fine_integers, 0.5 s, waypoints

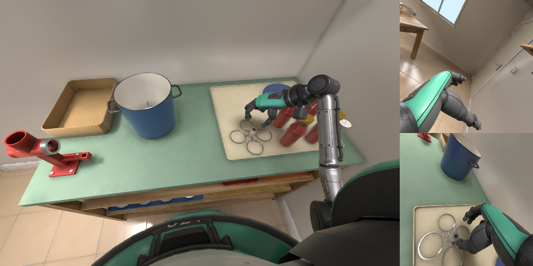R 419 -295 109, 0 2 -100, 71 70 1, 45, tips 15 17 125, 24 77 125, 6 77 125, -10 40 66, -22 39 59. L 276 613 256, 83 46 -32, 48 -88 -1, 96, tips 15 12 123, 21 -106 124, 4 -106 125, -13 -107 122, -28 -104 102. Base. Camera 104 -14 542, 56 -11 -82, -18 -98 1
41896,-29450,10891,-12096,-28889,-311,4496,1494,1674,12452,2391,7669,12535,643,7671,12546,-987,4036,6616,-2153,3931,5909,27587,61282,25593,-22664,-5758,-16147,9600,1505,1198,12309,2111,-10567,12423,397,-10620,12530,-1256,-10690,12154,-2814,-10440,10220,0,0,0

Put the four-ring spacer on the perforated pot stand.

41428,-30146,10726,-12145,-28939,53,4515,1504,1655,12453,2388,7673,12533,639,7675,12543,-988,4040,6627,-2094,3954,5836,27609,61290,25531,-22672,-5766,-16140,9600,1503,1195,12310,2112,-10562,12425,397,-10616,12531,-1257,-10692,12153,-2814,-10438,10222,-3,7,0
